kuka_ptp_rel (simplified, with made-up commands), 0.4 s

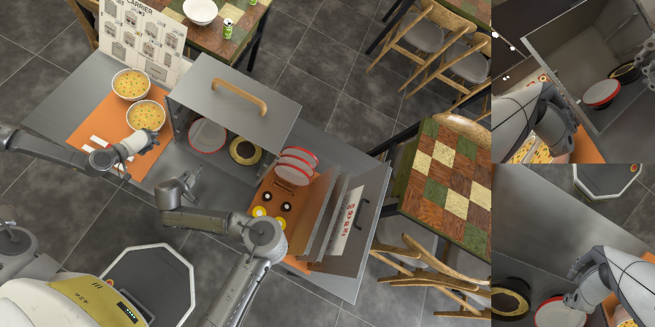R joints 90 17 -106 112 39 -71 -49, 579 117 110, 94 10 -32, -33 12 -94, 28, tips 15 28 134, 26 73 136, 7 72 135, -11 43 71. L joints 35 83 -78 129 -27 -53 112, 559 312 125, 49 -4 -87, -87 7 -50, 0, tips 22 -48 87, 19 -50 134, 7 -47 80, -11 -44 71. Torso joints 750. Base. Camera 356 -91 1077, 36 8 -93, 60 -78 17

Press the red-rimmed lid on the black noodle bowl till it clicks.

R: PTP_REL {A1 -5.61, A2 11.72, A3 6.49, A4 7.64, A5 -2.65, A6 -3.32, A7 18.12}
R: GRIP(27.9)
L: PTP_REL {A1 4.11, A2 -11.00, A3 -1.27, A4 0.55, A5 6.70, A6 -15.31, A7 -5.88}
SET_torso({t1 4.3})
